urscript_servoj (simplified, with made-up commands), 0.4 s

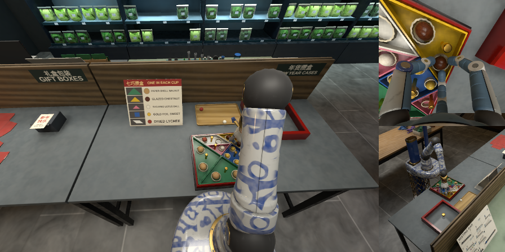R joints 4 34 -16 117 14 19 69, 492 -155 42, 16 -13 -98, -15 -98 10, 28, tips 0 -24 146, 19 10 146, -18 10 145. Torso joints 579. Base. Camera 18 147 750, 65 -3 -76, -5 -100 0
servoj([0.0770, 0.6020, -0.2737, 2.0343, 0.2370, 0.3347, 1.2032])
rq_move(204)
set_thumb([0.000, -0.024, 0.146])
set_index([0.019, 0.010, 0.146])
set_middle([-0.018, 0.010, 0.145])
set_torso([0.579])
set_base([0.000, 0.000, 0.0000])

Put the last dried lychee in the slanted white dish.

servoj([0.0074, 0.5193, -0.3333, 2.0090, 0.1968, 0.4364, 1.2386])
rq_move(195)
set_index([0.022, 0.012, 0.147])
set_middle([-0.022, 0.012, 0.146])
